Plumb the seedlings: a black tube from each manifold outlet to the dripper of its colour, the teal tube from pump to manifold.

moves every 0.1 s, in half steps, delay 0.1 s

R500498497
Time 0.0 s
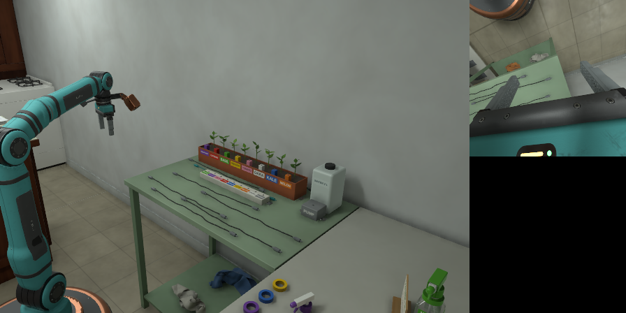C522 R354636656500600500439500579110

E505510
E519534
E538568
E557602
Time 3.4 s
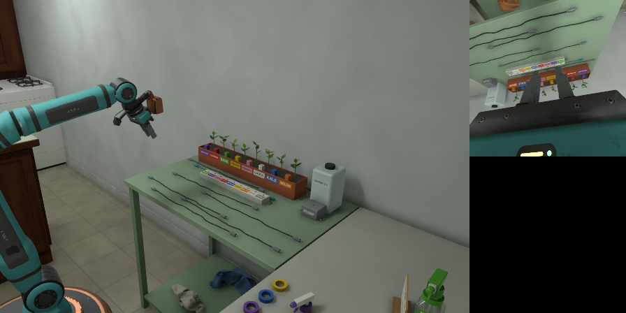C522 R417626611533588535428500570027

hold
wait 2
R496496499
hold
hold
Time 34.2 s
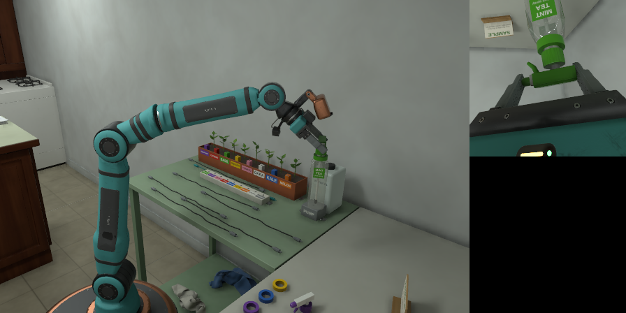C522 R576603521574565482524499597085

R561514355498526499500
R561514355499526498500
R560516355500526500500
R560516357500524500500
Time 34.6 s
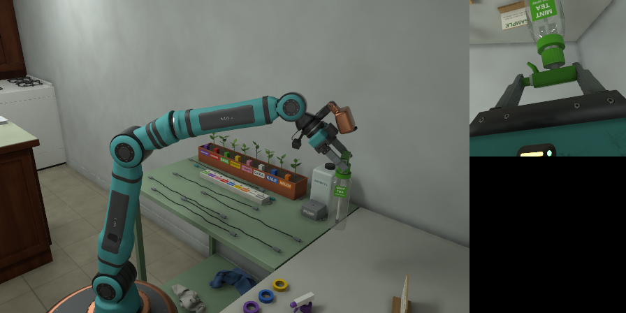C522 R587607494570565470540500592085

R563516357497524499500
R560514356497524499500
R560514355499524498500
R561514356499522498500
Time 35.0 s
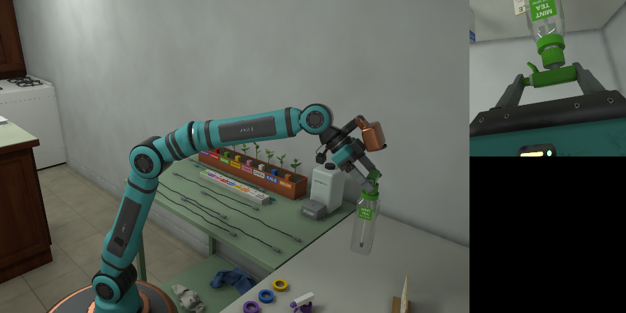C522 R598610468565565460553500585085

R561516358499520498500
R556512366499518498500
R552510374499516498500
R548526381499514498500
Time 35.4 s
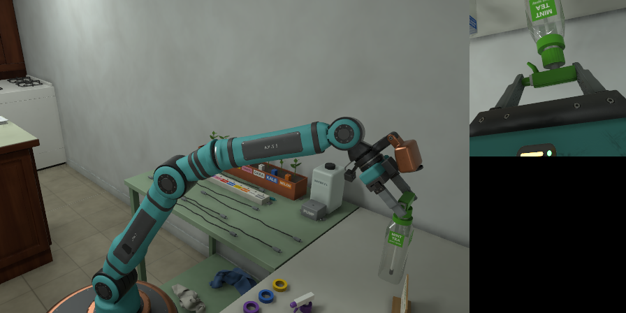C522 R610613442559565452563500578085

R547556389499514498500
R538594407500512500500
R526622434
R512626463
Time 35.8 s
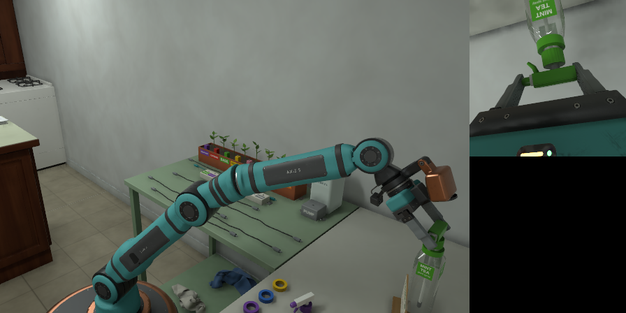C522 R619623421555565447570499572085

R500612483
R499586496
R497558500
R497532503
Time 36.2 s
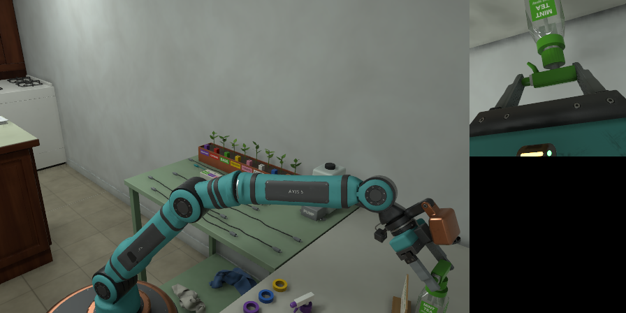C522 R621644416554564446571500571085

R496514501
R496504501
hold
hold
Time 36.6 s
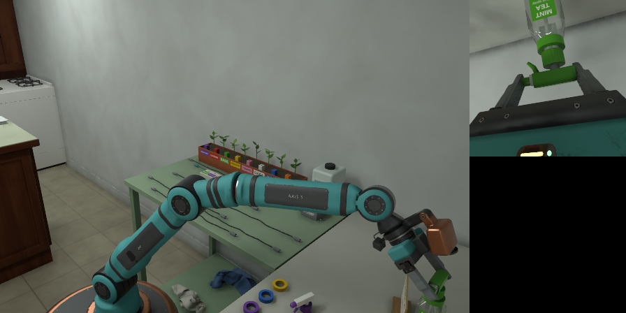C522 R621649416554565446570500571085

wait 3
R496496504
hold
R496496504
hold
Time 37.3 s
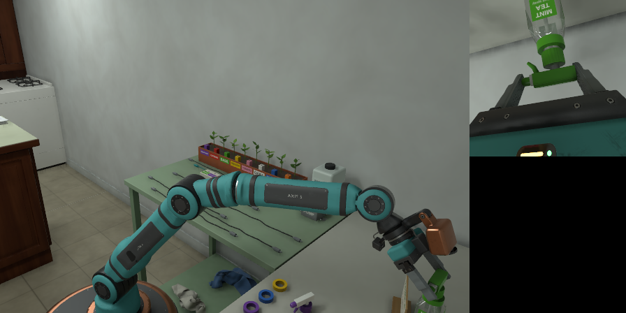C522 R621649417554565446570500571085

hold
R496498501499500499521
hold
hold
hold
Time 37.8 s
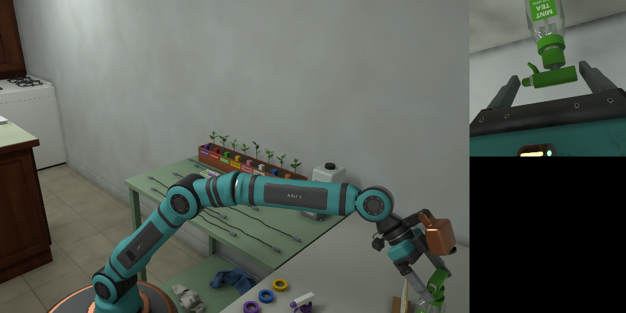C522 R621650417555564446570500571106

R494492503
R486482511
R473468524
R459452538
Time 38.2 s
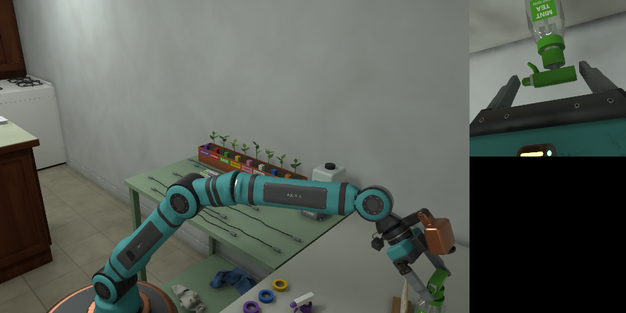C522 R620649417555564446570500571106

R452442545
R449438548
R459450538
R474470522
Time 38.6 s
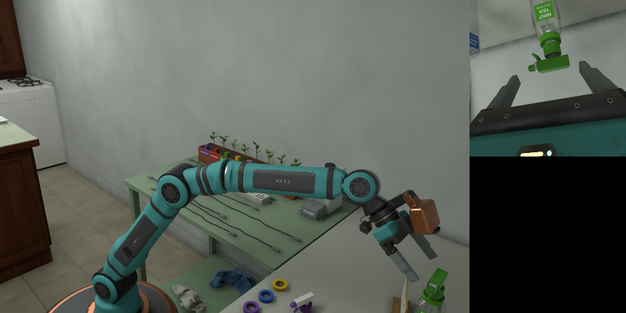C522 R613640425555564446570500571106

hold
hold
hold
hold
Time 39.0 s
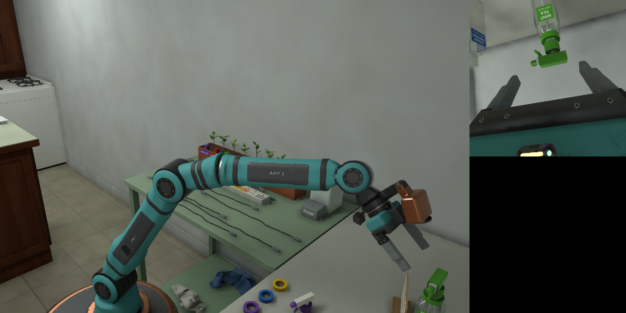C522 R610637427555564446570500571106

hold
R490500518501494501500
R484506538503490503500
R474510568503480506500
R466516589503474506500
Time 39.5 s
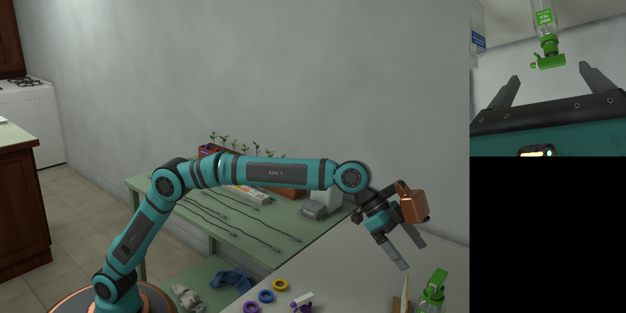C522 R609637430556565448568500573106

R459524611505464509500
R455528626506458511500
R453530630507454513500
R452530633506450513500
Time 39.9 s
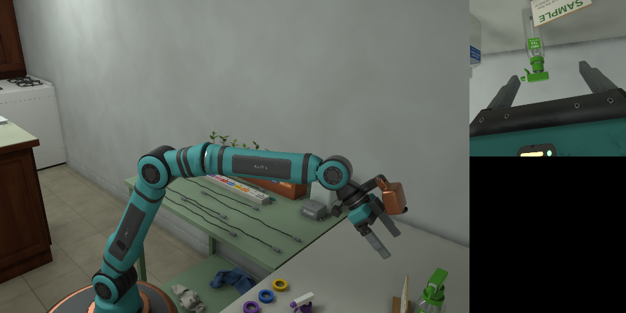C522 R603642449561569461552502585106

R453530630506448515500
R454530628504446516500
R455528626503446516500
R457528628502444516497
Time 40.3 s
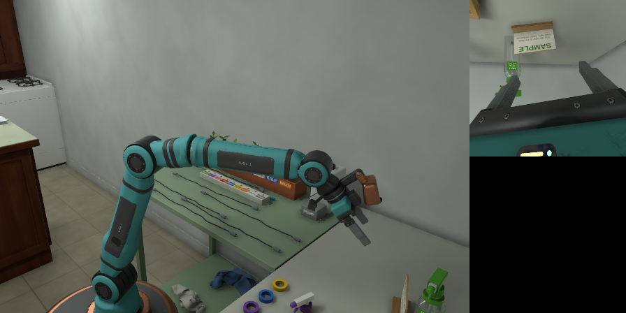C522 R595648472564575482523503597106

R454526626500442516500
R456526623499442518493
R457528621497442518500
R457528620494442517494
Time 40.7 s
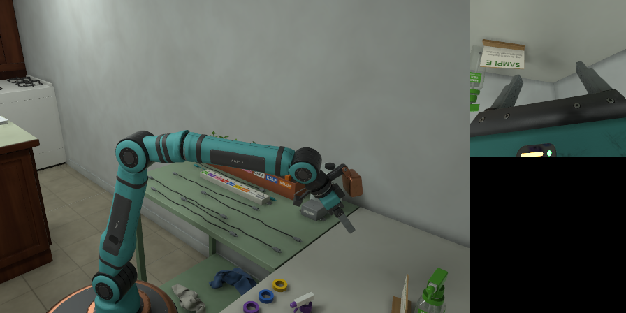C522 R587653495558581504488504599096

R456526619493440515500
R456524620491440514493
R457526619491440516500
R457528618490440515493
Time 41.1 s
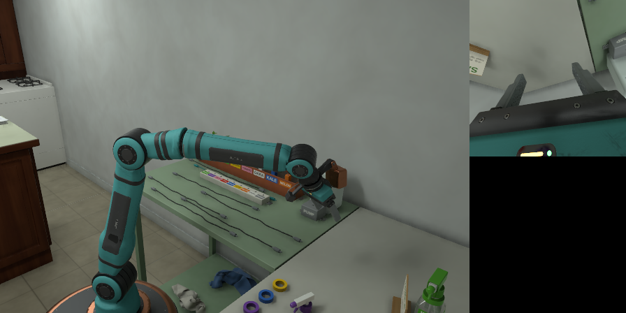C522 R580659517546587519453506588083

R458526618488440514500
R458526618488440511493
R457526618487440510500
R457526617485440507493
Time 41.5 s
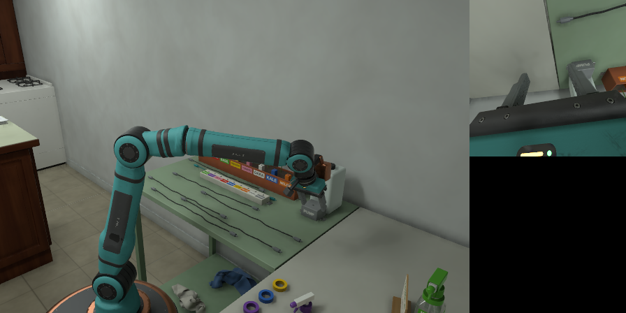C522 R572664538530592526424507564069

R457524617485440506500
R458524617482440505493
R458526619485442505500
R457528619484442503493
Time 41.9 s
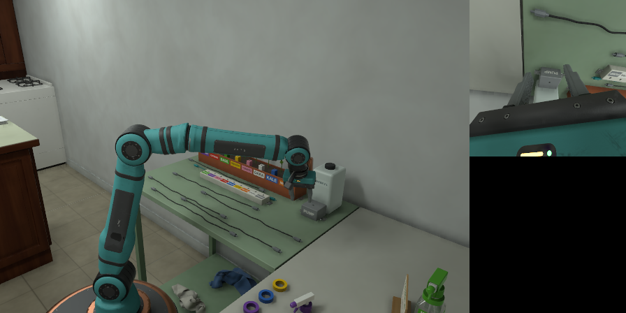C522 R565670559517595525405508531055

R457526620484442500500
R457526620484444498493
R456526623486444496500
R456528623486446497493
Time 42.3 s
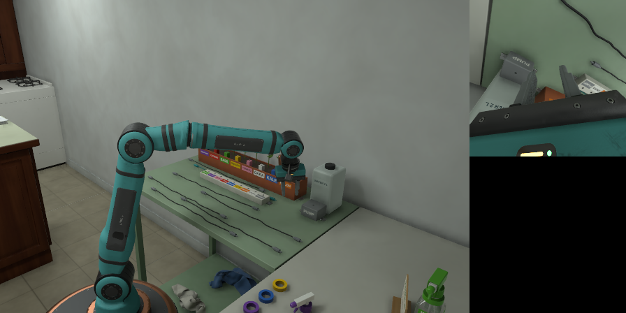C522 R558675581508598518401510494041

R456528625487446494500
R455528625487448493493
R454528628490450492500
R454528628491452491500
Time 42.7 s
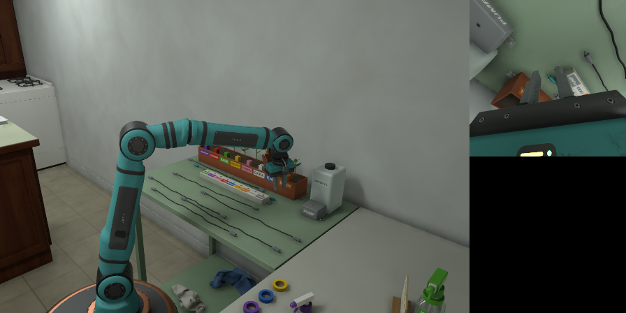C522 R550681604506599512409510460027

R454530630491454491500
R452530629491456492500
R456526620493462492500
R462522606495468493500
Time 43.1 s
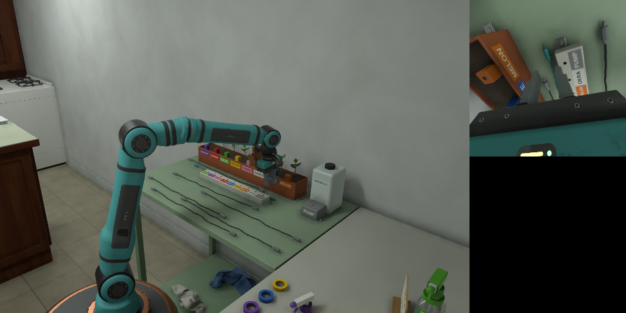C522 R542687627509599507426511434027

R471516579497478494500
R479512554499484496500
R489506527
hold
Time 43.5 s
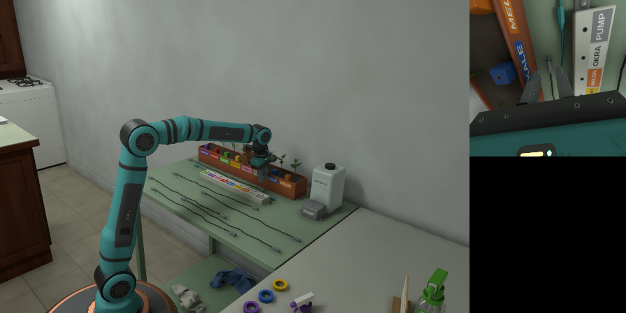C522 R536691644511599506438512422027

R498498501
hold
hold
hold
hold
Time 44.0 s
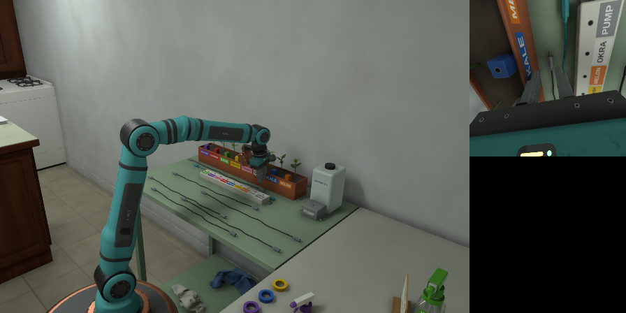C522 R536691645512599506439512422027

R500498497
hold
R500498497
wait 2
R499520498
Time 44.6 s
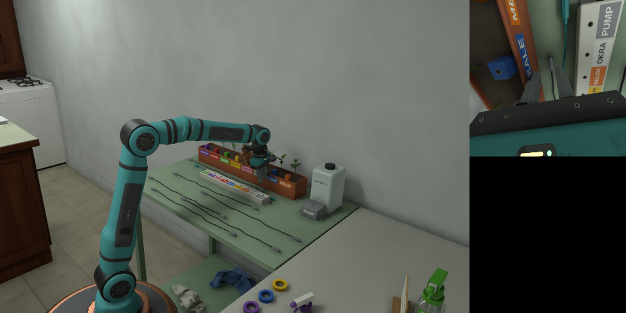C522 R536691645512599506439512422027

R498542497
R498558497
R499554498
R499542498
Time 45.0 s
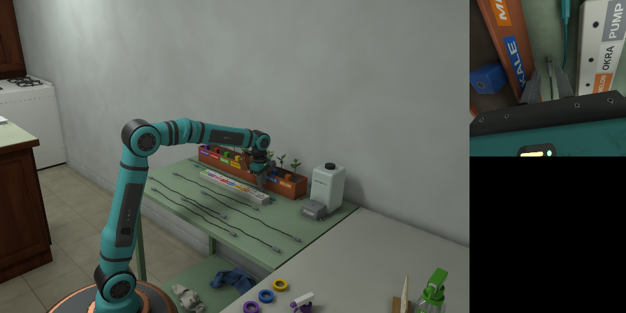C522 R536699645512599506439512422027

R499530498
R497516500
R497508500
hold
